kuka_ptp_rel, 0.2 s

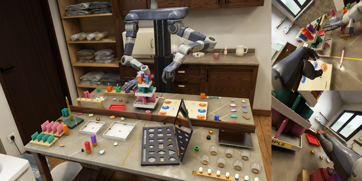R joints -1 23 -65 71 -46 -69 89, 526 22 50, 46 -8 -88, 87 -14 47, 30, tips 55 104 75, 27 143 97, 4 153 102, -18 145 98, -40 123 85. L joints 85 65 -93 100 82 -55 -30, 462 301 174, 7 -1 -100, -76 64 -5, 41, tips 15 -19 124, 24 -75 126, 6 -75 125, -10 -40 66, -22 -39 59. Torso joints 715. Base. Camera 1787 873 752, -77 -50 -40, -51 86 -9

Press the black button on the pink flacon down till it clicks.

R: PTP_REL {A1 -0.08, A2 0.66, A3 -1.53, A4 -2.06, A5 0.25, A6 0.29, A7 2.34}
R: GRIP(29.7)
L: PTP_REL {A1 0.01, A2 -0.07, A3 -0.07, A4 -0.04, A5 -0.06, A6 0.06, A7 -0.05}
L: GRIP(40.5)
